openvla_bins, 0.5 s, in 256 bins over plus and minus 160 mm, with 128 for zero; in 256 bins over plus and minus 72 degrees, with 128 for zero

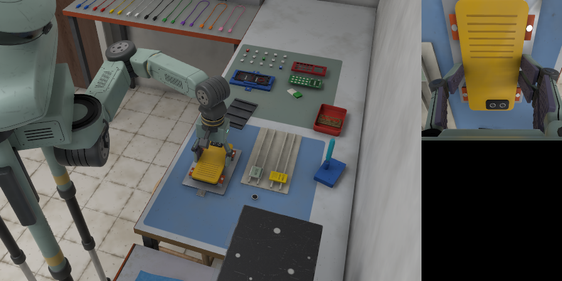R 7 53 1228, 1 73 69, -94 -22 24, 79. Base. Camera 926, -1 -73 -69

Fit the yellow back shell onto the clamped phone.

128 128 128 128 128 128 213 128 128 128
